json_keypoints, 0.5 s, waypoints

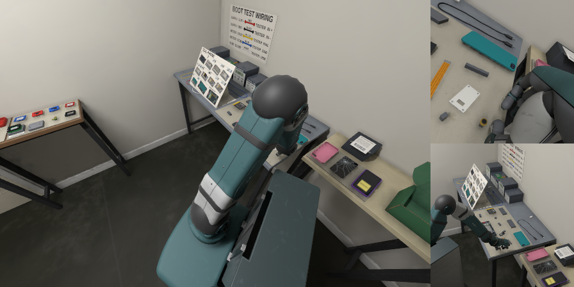R -83 -496 880, 14 -14 -98, -53 -84 4, 10, tips 17 29 106, 17 65 108, 6 43 74. Base. Head -59 50. Camera -21 107 1540, 33 -55 -77, -86 -51 0
{"arm": {"points": [-99.8, -479.8, 998.0, -74.8, -483.4, 879.8, -91.0, -508.9, 881.0], "thumb": [17.5, 28.9, 106.3], "index": [17.4, 64.9, 108.1], "middle": [6.3, 43.3, 74.4]}, "base": [0.0, 0.0, 0.000], "head": [-1.035, 0.874]}

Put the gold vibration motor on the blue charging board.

{"arm": {"points": [-90.5, -482.1, 981.8, -63.3, -486.3, 864.0, -79.6, -511.8, 865.0], "thumb": [17.3, 29.2, 106.1], "index": [17.2, 65.0, 108.1], "middle": [6.3, 43.4, 73.9]}, "base": [0.2, 0.0, 0.001], "head": [-1.033, 0.875]}
